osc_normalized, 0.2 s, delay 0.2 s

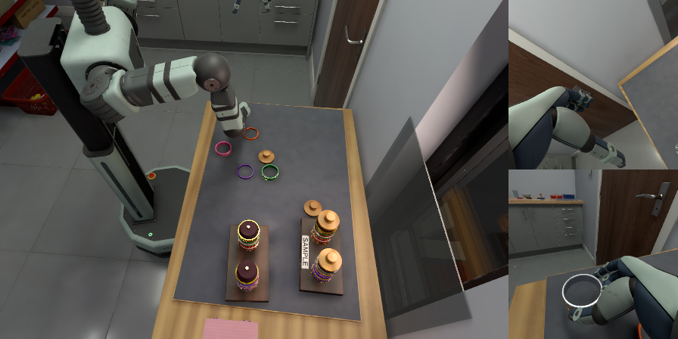R 421 -16 53, -38 61 -69, 85 53 1, 36, tips 13 6 104, 13 71 105, 5 36 56, -8 34 50. L 499 10 432, 0 0 -100, -100 0 0, 81, tips 13 10 103, 18 -89 104, 3 -89 105, -11 -90 102. Base. Camera 351 -865 893, 10 55 -83, 99 -17 1

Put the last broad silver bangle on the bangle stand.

[-0.024, -0.298, 0.071, 0.000, -0.001, -0.192, 0.49, 0.000, 0.000, 0.000, 0.000, 0.000, 0.000, 0.000, 0.003, -0.006, 0.000, 0.003, -0.009, 0.001, -0.006, -0.001, 0.000, 0.000, 0.000, -1.00, 0.000, 0.000, 0.000, 0.000, 0.000, 0.000, 0.000, 0.000, 0.000, 0.000, 0.000, 0.000, 0.000, 0.000, 0.000]
